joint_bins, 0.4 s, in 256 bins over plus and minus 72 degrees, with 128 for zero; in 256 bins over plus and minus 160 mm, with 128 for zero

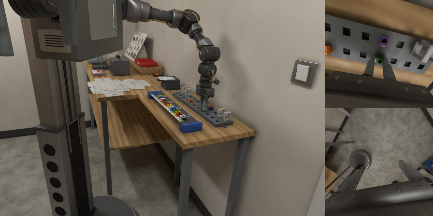R joints 4 131 -8 114 -68 36 116, 329 -560 447, 0 0 -100, 0 -100 0, 110. L joints 84 35 -123 86 -52 -3 -3, 519 326 40, 0 0 -100, 58 -81 0, 22. Torso joints 917. Base. Camera 558 -823 479, -21 91 -37, 97 24 3

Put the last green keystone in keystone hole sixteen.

128 128 128 128 128 128 128 255 135 130 129 136 122 128 129 27 128 128 128 128
